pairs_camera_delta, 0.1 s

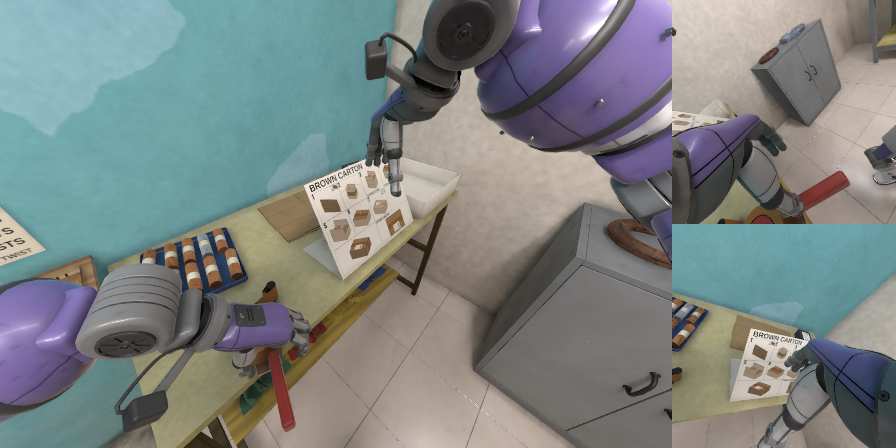R 80 -88 386, 0 80 60, -18 -59 78, 96, tips 15 -12 123, 21 106 124, 4 106 125, -13 107 122. L -98 221 367, -1 80 60, -90 26 -35, 68, tips 15 -5 125, 21 -88 125, 4 -88 126, -12 -89 122. Base. Camera 543, 0 -80 -60

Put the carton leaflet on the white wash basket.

R: position x=+1 y=+0 z=+1 rotation rx=-0.1 ry=+0.0 rz=+0.0 | L: position x=+1 y=+0 z=+1 rotation rx=-0.1 ry=+0.0 rz=+0.1 thumb thumb_x=+0 thumb_y=+1 thumb_z=+0 index index_x=+0 index_y=+0 index_z=+0 middle middle_x=+0 middle_y=-1 middle_z=+0 ring ring_x=+0 ring_y=+0 ring_z=+0 | base forward=+11 left=-18 turn_left=+1.5
